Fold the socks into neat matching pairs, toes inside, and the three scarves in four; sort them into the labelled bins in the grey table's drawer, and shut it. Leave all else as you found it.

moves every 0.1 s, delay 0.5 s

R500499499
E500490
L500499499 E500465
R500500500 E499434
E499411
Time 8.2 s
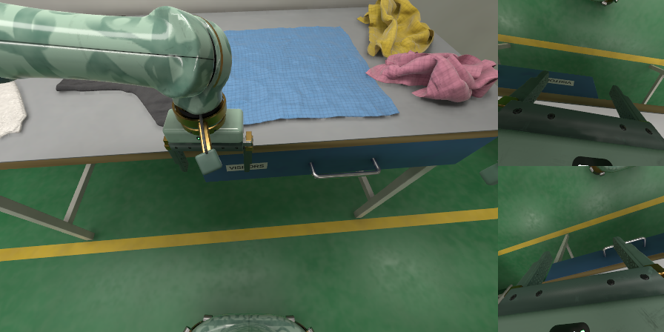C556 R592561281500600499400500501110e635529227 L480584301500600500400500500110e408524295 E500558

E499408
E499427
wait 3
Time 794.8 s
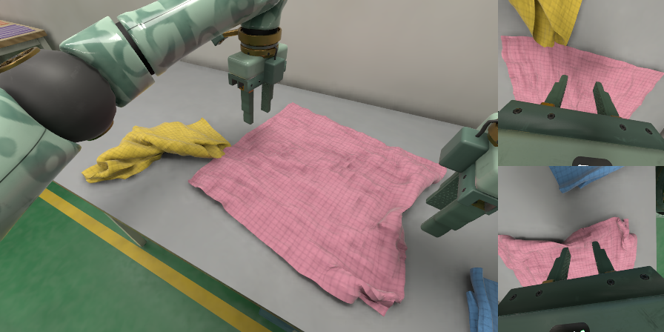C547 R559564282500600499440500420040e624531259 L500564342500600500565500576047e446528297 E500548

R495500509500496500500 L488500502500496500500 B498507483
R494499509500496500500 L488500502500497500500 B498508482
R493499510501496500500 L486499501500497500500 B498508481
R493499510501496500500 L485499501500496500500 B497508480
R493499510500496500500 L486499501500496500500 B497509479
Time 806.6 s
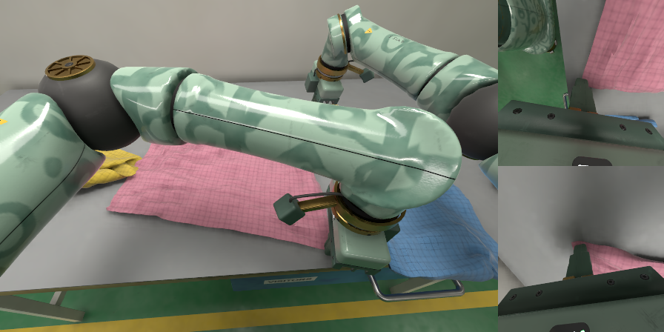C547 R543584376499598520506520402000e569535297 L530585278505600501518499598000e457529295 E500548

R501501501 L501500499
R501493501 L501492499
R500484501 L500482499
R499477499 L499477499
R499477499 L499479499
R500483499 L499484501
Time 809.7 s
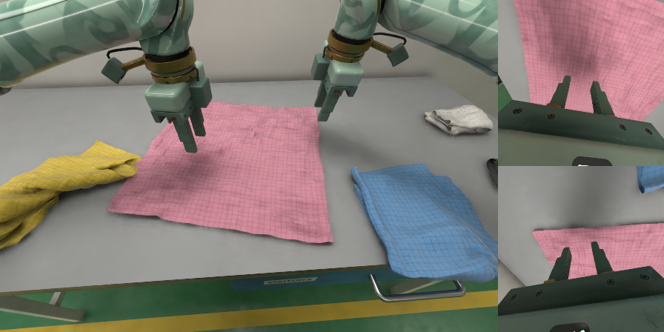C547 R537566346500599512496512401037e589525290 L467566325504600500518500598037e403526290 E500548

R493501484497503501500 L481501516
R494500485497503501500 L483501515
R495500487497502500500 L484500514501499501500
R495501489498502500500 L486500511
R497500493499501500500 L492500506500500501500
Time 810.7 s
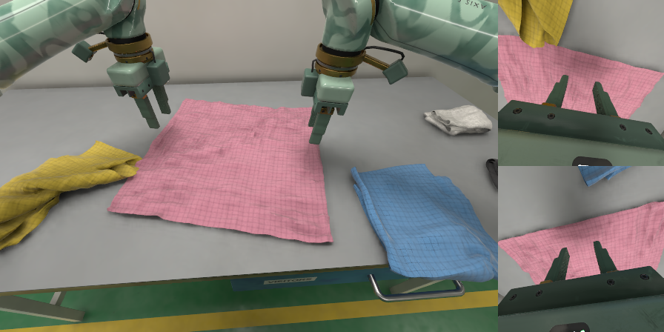C547 R530568330500600501484501401045e590526290 L445567344501600500518500598045e401530290 E500548

R502511504 L500511502
R503511504500499500500 L500512501500499500500
R503513504 L500513501500499500500
R503514505500499500500 L500514502500498500500
R503514505 L499515502
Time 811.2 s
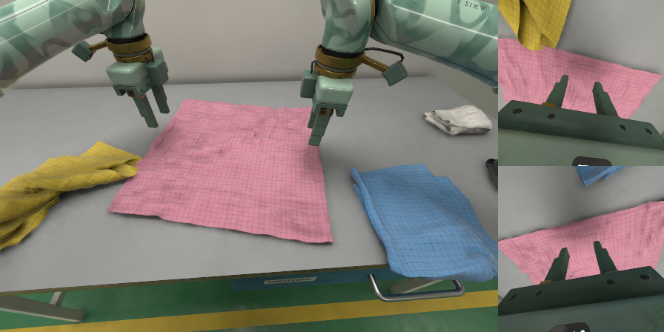C547 R530569330500600501484501401045e590527290 L445568344500600500518500598045e401531290 E500548

R503515504500499500500 L500515502501499500500
R503514504 L500514502501499500500
R503513504 L499512502500499500500
R502511504500499501500 L500510501500499500500
R502508503 L500508501
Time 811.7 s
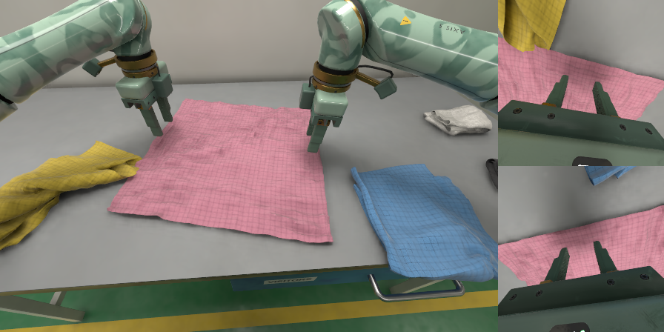C547 R531576333501600500485500401045e590531290 L445576346500600500515500599045e401536290 E500548

R501504501500500500500 L500504500500499500500
L500501500
hold
hold
hold
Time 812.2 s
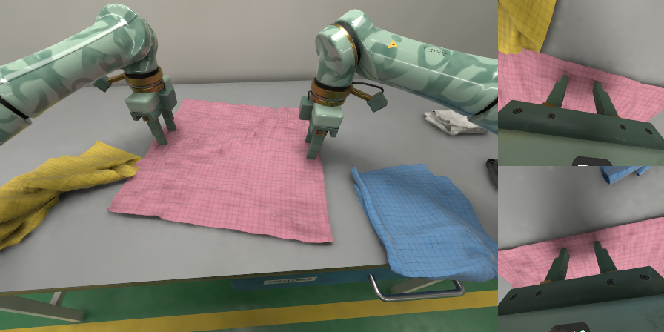C547 R533584335500600500487500401045e590535290 L445583347500600500514500599045e402540290 E500548

R500501499 L500501499
R500502499
R500503500 L500501499
R500503500
R500503499 L500501499
hold
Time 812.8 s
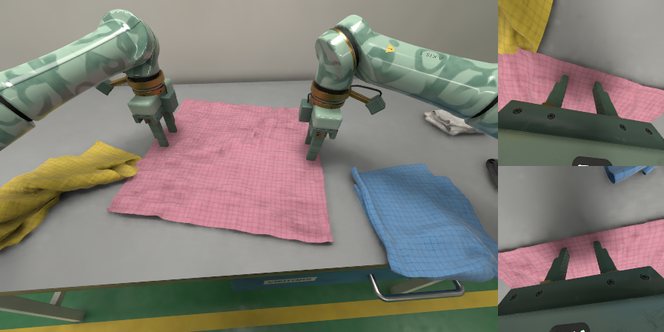C547 R533585336500600500487500401045e590536290 L445584347500600500513500599045e402541290 E500548

L500501500
L500502500
hold
hold
R500503499
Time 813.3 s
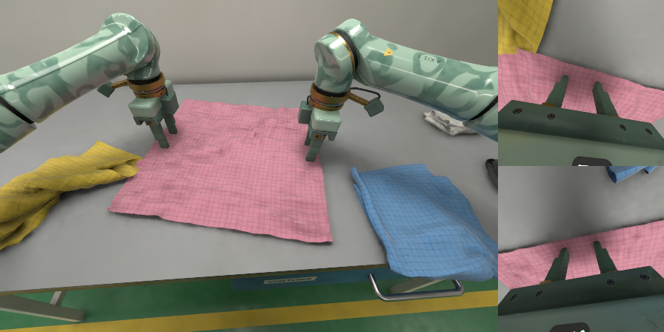C547 R533585336500600500487500401045e590536291 L445585347500600500513500599045e402541290 E500548

R500503499499500500495 L500503500501500500494
hold
L500502500500500500500
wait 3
R500503499499500500494 L500503500500500500495
hold
R500503499499500500496 L500502501500500500495
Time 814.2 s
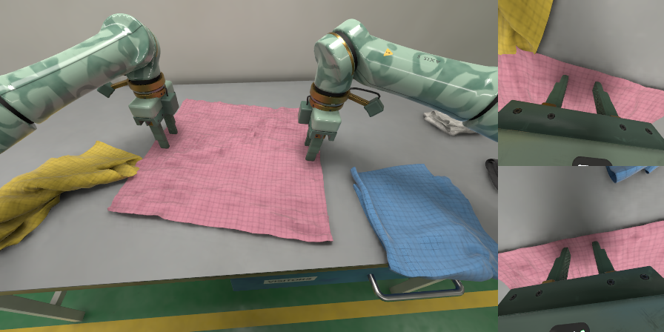C547 R533585336500600500487501401040e590536291 L445585347500600500513500599045e402542290 E500548

hold
R500503499499500501493 L500502500501500500495
hold
R500503499499500500496 L500503500500500500494
hold
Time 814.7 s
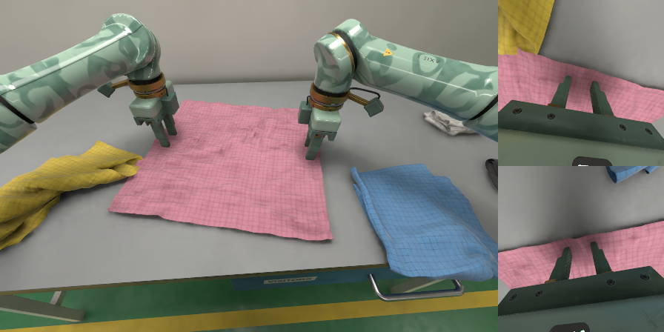C547 R533585336500600501487501401032e590536291 L445585347500600500513500599031e402541291 E500548

R500504499499500500494 L500502500500500500496
hold
R500503498500500500495 L500503500500500500493
hold
hold
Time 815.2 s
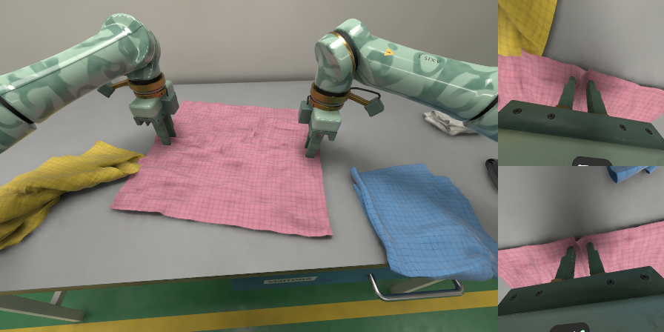C547 R533585336500600500487500401022e590536291 L445585347500600500513500599020e402542290 E500548

hold
R500503499499500500494 L500503500500500500495
R500503499499500500494 L500503500500500500495
hold
hold
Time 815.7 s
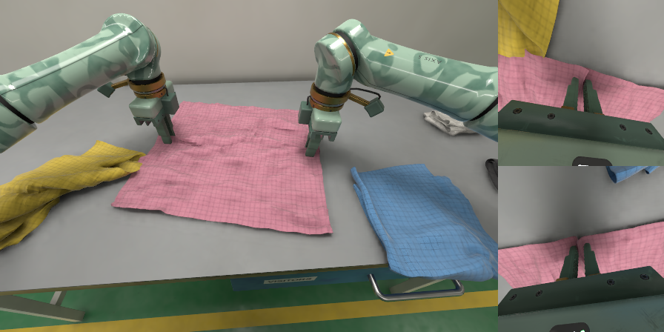C547 R533585336500600501487501401012e590536291 L445585347500600500513500599011e402541290 E500548

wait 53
R500499500 L499498501
R500494500 L499494501
R500489500500501500495 L499490500500500499495
R500486499 L499487498
R500486499 L499486499
R500485500500499500500 L498485500501500500500
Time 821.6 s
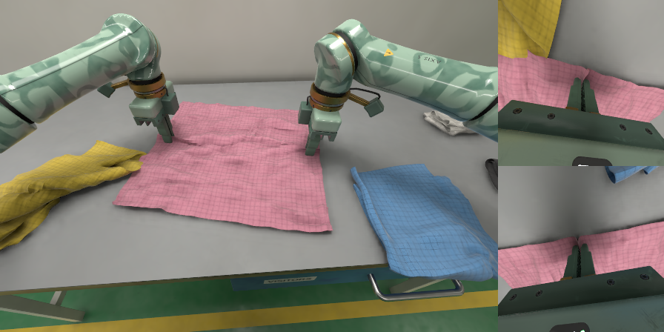C547 R533585335500600500487500401002e590536291 L445585347500600500513500599002e402541290 E500548

R499484501 L498484500
R499483502501499500500 L497483500502499500500
R498482503502498500500 L497483500502498500500
R497482504503498500500 L497482500502498500500
R497482505503498500500 L496481500502498500500
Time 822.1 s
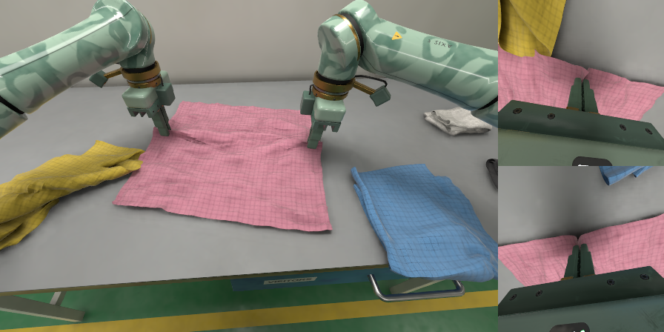C547 R533578336500600500487500401002e590532290 L444578347500600501513499599002e401537290 E500548

R496481506502498500500 L496481500502498500500
R495480507502498500500 L495481500502498500500
R495480508503498500500 L494480501502498500500
R495481509503498500500 L495480501502498500500
R495481509503498500500 L495480500503498500500
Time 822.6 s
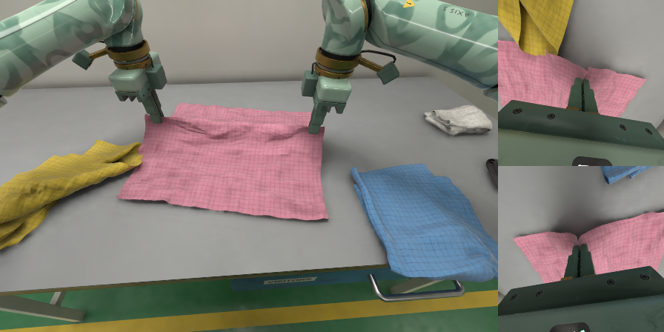C547 R532569338500600504490504401002e588526291 L442568348501600504509496599002e400532289 E500548

R495481508503498500500 L495481500503498500500
R495480508503498500500 L495480501503498499500
R496481509503498500500 L495481502503498500500
R495481509504498500500 L495481502504498500500
R495481509505498500500 L495481502504498500500
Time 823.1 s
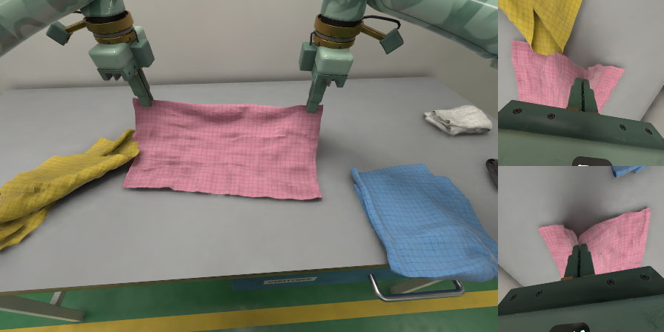C547 R529558343500600508494508401002e583519291 L440558348500600509506491599002e399525288 E500548

R495482509505497500500 L495482502504497500500
R496483509504497500500 L496483503504497500500
R495484509504498500500 L495483503504498500500
R495485509504498500500 L495484503503498501500
R495485509504498500500 L496485503503498500500
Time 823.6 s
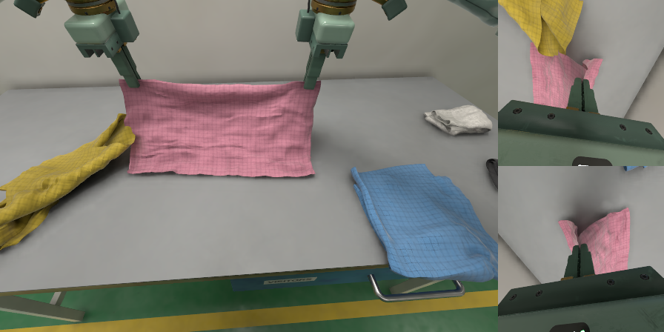C547 R526548348500599514498514401002e577513291 L437547349501599515502485599002e398520286 E500548

R496486509503499500500 L497486503504498500500
R496487509503498500500 L496486502504498500500
R496487508503498500500 L496487502503499500500
R497488507503499500500 L496489502502499500500
R497490506503499500500 L497490502502499500500
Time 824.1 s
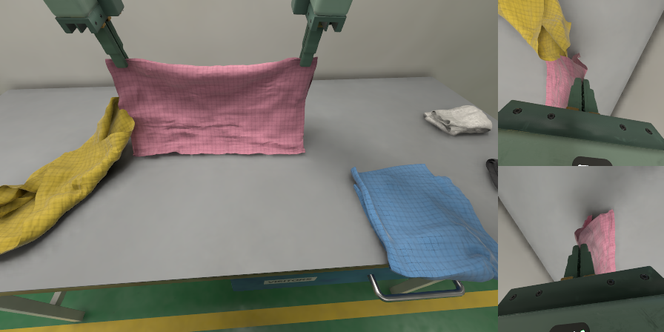C547 R523539353499598521502521402002e571508291 L434539351500598522497478598002e398516285 E500548

R497492505 L498491502502499500500
R498495503502499500500 L498494501
hold
hold
R501499499
